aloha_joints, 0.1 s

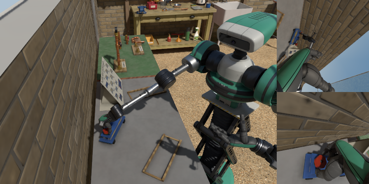R joints 72 6 -25 8 -12 -71 85, 652 -367 103, 0 0 -100, 22 -98 0, 29, tips 15 16 124, 15 77 125, 6 44 73, -10 41 64, -21 39 58. L joints -9 32 20 123 130 -55 92, 394 210 448, 8 -64 77, -62 57 54, 96, tips 15 12 123, 21 -106 124, 4 -106 125, -13 -107 122, -28 -104 102. Torso joints 385. Base. Camera 1022 481 1028, -48 -66 -58, -80 60 -2
[-0.156, 0.561, 0.345, 2.153, 2.273, -0.968, 1.604, 1.00, 0.015, 0.012, 0.123, 0.021, -0.106, 0.124, 0.004, -0.106, 0.125, -0.013, -0.107, 0.122, -0.028, -0.104, 0.102, 1.259, 0.107, -0.430, 0.135, -0.209, -1.241, 1.481, 0.31, 0.015, 0.016, 0.124, 0.015, 0.077, 0.125, 0.006, 0.044, 0.073, -0.010, 0.041, 0.064, -0.021, 0.039, 0.058, 0.385, 0.000, 0.000, 0.000]

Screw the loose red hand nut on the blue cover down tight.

[-0.156, 0.562, 0.345, 2.154, 2.273, -0.967, 1.605, 1.00, 0.015, 0.012, 0.123, 0.021, -0.106, 0.124, 0.004, -0.106, 0.125, -0.013, -0.107, 0.122, -0.028, -0.104, 0.102, 1.246, 0.114, -0.445, 0.164, -0.191, -1.251, 1.472, 0.30, 0.015, 0.016, 0.124, 0.016, 0.078, 0.125, 0.006, 0.044, 0.074, -0.010, 0.041, 0.065, -0.021, 0.039, 0.060, 0.385, 0.000, 0.000, 0.000]
